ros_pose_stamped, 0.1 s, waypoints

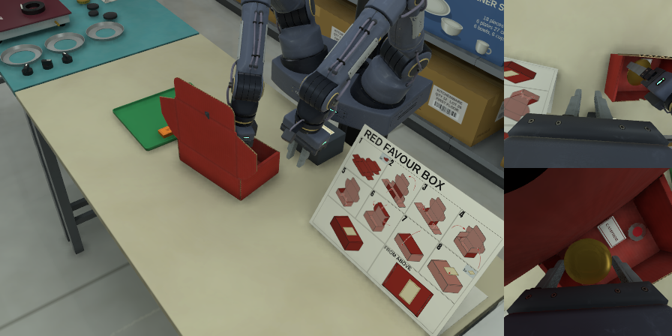R 537 -12 86, 14 -9 -99, -50 -86 1, 91. L 516 184 182, 0 -21 -98, -1 -98 21, 24. Base. Camera 1346 783 1052, -56 -50 -67, -68 74 1
right_pose: {position: {x: 0.5365, y: -0.0120, z: 0.0857}, orientation: {x: 0.962, y: -0.259, z: 0.080, w: 0.025}}
right_gripper: {position: 0.0907}
left_pose: {position: {x: 0.5158, y: 0.1845, z: 0.1816}, orientation: {x: 0.994, y: -0.004, z: -0.002, w: 0.105}}
left_gripper: {position: 0.0244}
base: {forward: 0.0000, left: 0.0000, turn_left: 0.000}

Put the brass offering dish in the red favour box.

right_pose: {position: {x: 0.5364, y: -0.0101, z: 0.0301}, orientation: {x: 0.965, y: -0.252, z: 0.077, w: 0.021}}
right_gripper: {position: 0.0812}
left_pose: {position: {x: 0.5159, y: 0.1843, z: 0.1816}, orientation: {x: 0.995, y: -0.004, z: -0.002, w: 0.104}}
base: {forward: -0.0002, left: 0.0002, turn_left: 0.000}
